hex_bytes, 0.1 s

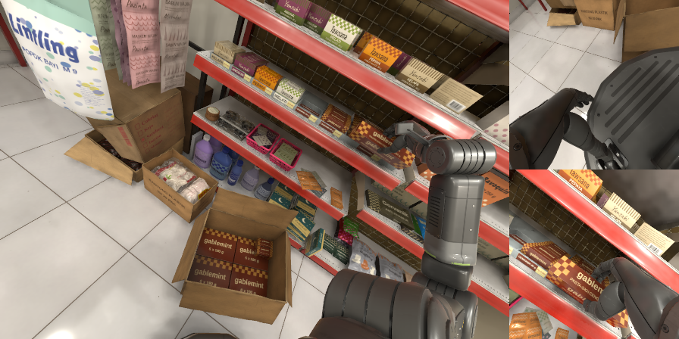R 503 208 442, 16 85 50, 32 -53 79, 38, tips 15 21 124, 23 75 125, 7 74 125, -10 43 56, -22 42 51. L -61 743 -224, 34 93 -16, 44 -31 -85, 96, tips 15 12 123, 21 -106 124, 4 -106 125, -13 -107 122, -28 -104 102. Base. Head -48 29. Camera 1048, 25 70 67, 94 -34 0

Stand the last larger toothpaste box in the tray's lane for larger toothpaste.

7F386A84A800800800C25800800800800800800800800800800800800800800800800800800800800800000800800800800800800800800800800800800800800800800800800800800
